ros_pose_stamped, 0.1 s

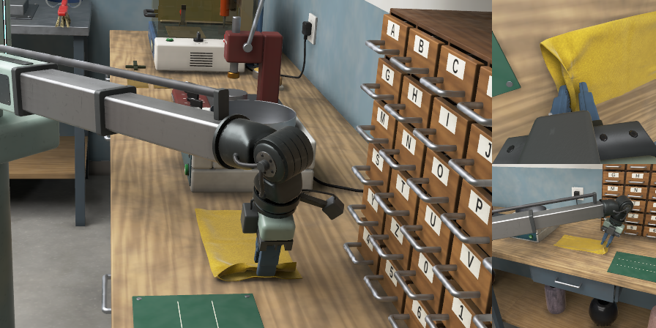R 1007 -131 22, -24 25 -94, -66 66 34, 18. Camera 1642 -1113 595, -54 77 -33, 81 59 6
pose: {position: {x: 1.0071, y: -0.1312, z: 0.0219}, orientation: {x: 0.376, y: -0.910, z: -0.162, w: 0.064}}
gripper: {position: 0.0184}

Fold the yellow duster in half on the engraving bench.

pose: {position: {x: 1.0095, y: -0.1337, z: 0.0245}, orientation: {x: 0.377, y: -0.912, z: -0.154, w: 0.060}}
gripper: {position: 0.0224}
